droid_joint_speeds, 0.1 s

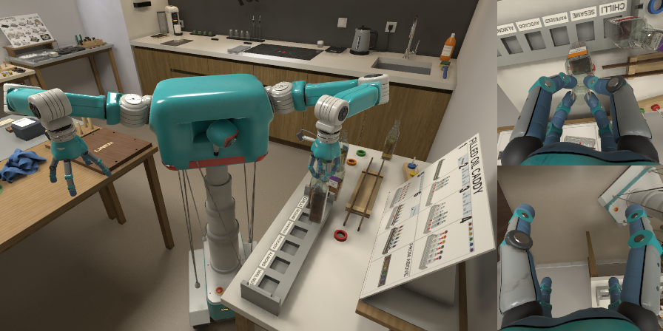R joints 76 100 -52 121 115 -99 -46, 331 -392 1140, 0 0 -100, 0 100 0, 126, tips 0 -73 123, 72 0 123, 0 72 123, -72 0 123. L joints 84 80 -66 118 -75 94 -127, 393 308 1090, 1 1 -100, -100 7 -1, 18, tips 0 15 123, 14 0 122, 0 -16 123, -17 0 123. Torso joints 471. Base. Camera 1072 -30 1627, -81 13 -57, 17 99 -2

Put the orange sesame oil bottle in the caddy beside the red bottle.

[0.00, 0.01, 0.00, 0.01, 0.00, 0.00, 0.00, 0.00, 0.000, 0.000, 0.000, 0.000, 0.000, 0.000, 0.000, 0.000, 0.000, 0.000, 0.000, 0.000, -0.12, 0.13, 0.04, 0.51, -0.03, -0.16, 0.15, 0.97, 0.000, 0.000, 0.000, 0.000, 0.000, 0.000, 0.000, 0.000, 0.000, 0.000, 0.000, 0.000, 0.000, 0.000, 0.000, 0.00]
